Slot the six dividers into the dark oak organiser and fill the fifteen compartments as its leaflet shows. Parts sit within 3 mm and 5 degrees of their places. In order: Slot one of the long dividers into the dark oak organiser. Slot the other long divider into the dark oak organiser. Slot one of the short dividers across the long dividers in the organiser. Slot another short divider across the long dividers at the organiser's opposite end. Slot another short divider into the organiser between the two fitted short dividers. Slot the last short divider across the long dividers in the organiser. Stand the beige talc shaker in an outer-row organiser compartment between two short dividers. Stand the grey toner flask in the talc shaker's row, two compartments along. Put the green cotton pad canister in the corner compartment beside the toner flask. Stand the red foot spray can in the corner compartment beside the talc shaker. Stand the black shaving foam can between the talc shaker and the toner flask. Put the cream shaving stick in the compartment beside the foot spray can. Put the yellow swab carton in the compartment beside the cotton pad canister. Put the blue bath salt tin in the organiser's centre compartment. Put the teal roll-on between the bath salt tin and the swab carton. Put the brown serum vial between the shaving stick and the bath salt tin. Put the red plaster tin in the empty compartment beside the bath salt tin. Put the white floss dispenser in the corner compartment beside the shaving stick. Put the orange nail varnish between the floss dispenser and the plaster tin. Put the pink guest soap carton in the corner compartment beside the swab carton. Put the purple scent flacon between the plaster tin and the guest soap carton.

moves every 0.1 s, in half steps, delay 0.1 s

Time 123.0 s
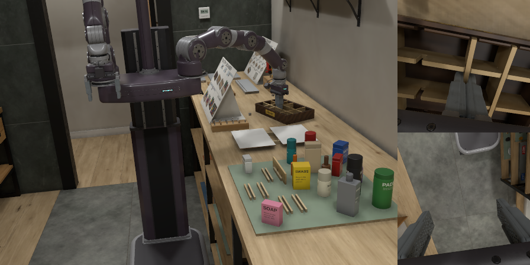C520 R406598633500600501599500510094e396493682 L596666784500600500457500590005e550569749

L500498498
hold
hold
hold
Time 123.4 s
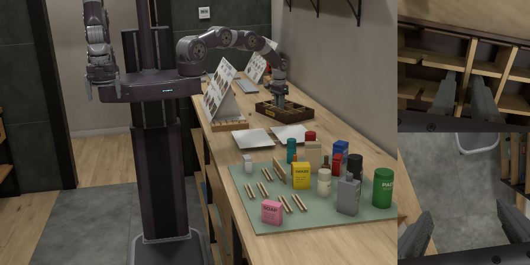C520 R406598633500600501599500510094e396493682 L596666784500600500457500590026e551569749

L498468498
L497440492
L492428469500496500500
L487434439500492500500
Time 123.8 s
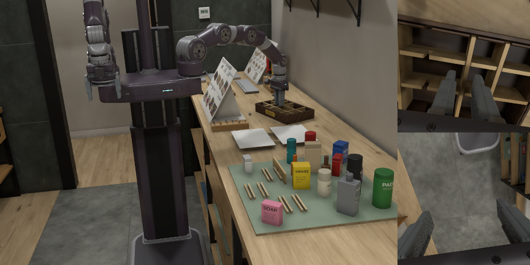C520 R406598633500600501599500510094e396493682 L596656782500600501456500590026e550558748

L483450406500486500500
L476468382498482502500
L474480369498480502500
L473484365498478502500
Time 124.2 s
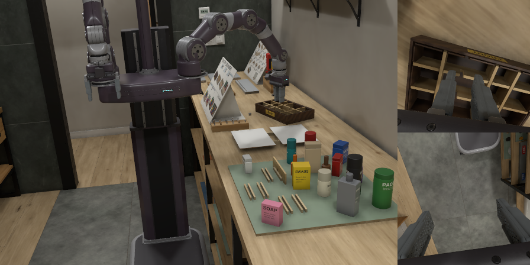C520 R406598633500600501599500510094e396493682 L592649759501600501446500584026e550541736

L473484365498476502500
L473484365498474500500
L473486365498474500500
L473486367498474500500
